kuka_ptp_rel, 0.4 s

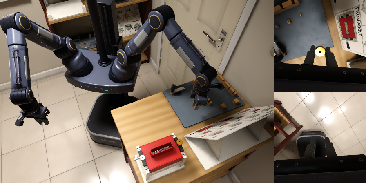R joints -17 37 -8 91 -18 57 17, 504 -149 112, 0 0 -100, 5 -100 0, 24. L joints 49 15 -11 88 -9 60 44, 269 603 134, 0 1 -100, 99 17 0, 25. Torso joints 498. Base. Camera 875 444 969, -60 -15 -79, -21 98 -3

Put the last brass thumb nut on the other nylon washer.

R: PTP_REL {A1 -0.03, A2 -0.03, A3 0.00, A4 0.05, A5 -0.01, A6 -0.01, A7 0.03}
L: PTP_REL {A1 -11.35, A2 0.68, A3 3.02, A4 -3.39, A5 -4.52, A6 5.95, A7 13.13}
L: GRIP(0.0)
